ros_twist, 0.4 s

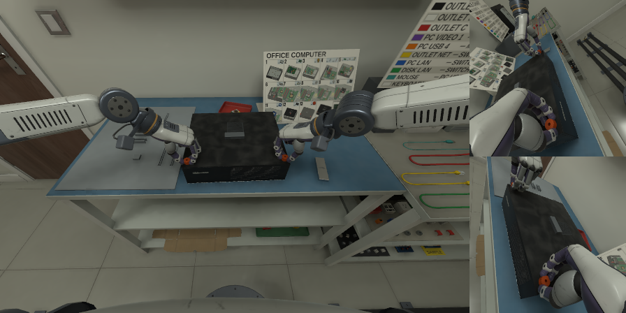R 490 -150 108, 0 0 -100, 67 74 0, 11, tips 14 33 124, 24 59 125, 6 59 124, -10 42 56, -22 42 51. L 472 154 106, 0 -1 -100, -24 97 -1, 11, tips 15 -33 124, 23 -59 125, 5 -58 124, -10 -42 56, -22 -42 51. Base. Head 1 48. Camera 129 2 505, 67 1 -74, 1 -100 0

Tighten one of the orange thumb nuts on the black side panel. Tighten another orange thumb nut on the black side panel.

right_twist: {linear: {x: -0.001, y: 0.001, z: -0.001}, angular: {x: 0.01, y: 0.01, z: -0.88}}
right_gripper: {position: 0.000}
right_thumb: {thumb_x: 0.004, thumb_y: 0.001, thumb_z: 0.000}
right_index: {index_x: 0.000, index_y: 0.000, index_z: 0.000}
right_middle: {middle_x: 0.000, middle_y: 0.000, middle_z: 0.000}
right_ring: {ring_x: 0.000, ring_y: 0.000, ring_z: 0.000}
right_little: {little_x: 0.000, little_y: 0.000, little_z: 0.000}
left_twist: {linear: {x: -0.001, y: 0.000, z: -0.001}, angular: {x: 0.00, y: 0.00, z: -0.88}}
left_gripper: {position: 0.000}
left_thumb: {thumb_x: 0.000, thumb_y: 0.000, thumb_z: 0.000}
left_index: {index_x: 0.000, index_y: 0.000, index_z: 0.000}
left_middle: {middle_x: 0.002, middle_y: -0.002, middle_z: 0.002}
left_ring: {ring_x: 0.000, ring_y: 0.000, ring_z: 0.000}
left_little: {little_x: 0.000, little_y: 0.000, little_z: 0.000}
cmd_vel: {linear: {x: 0.000, y: 0.000}, angular: {z: 0.000}}
head: {pan: 0.00, tilt: 0.00}
